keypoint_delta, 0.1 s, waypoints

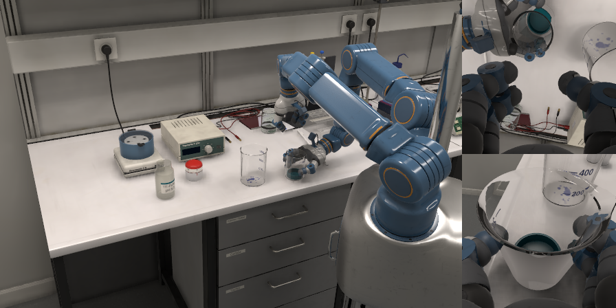R 239 837 1531, -81 34 -47, -50 0 87, 62, tips 0 -42 116, 16 42 117, -15 42 117. L 205 668 1523, 9 98 19, -85 17 -49, 37, tips 0 31 116, 15 -29 118, -15 -29 118. Camera 882, 0 46 89, 100 -1 0

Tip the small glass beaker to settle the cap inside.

R501500499491501514505498489t500520495i500484497m500483497 L499499495518502477499503488t500500500i500501499m500501499
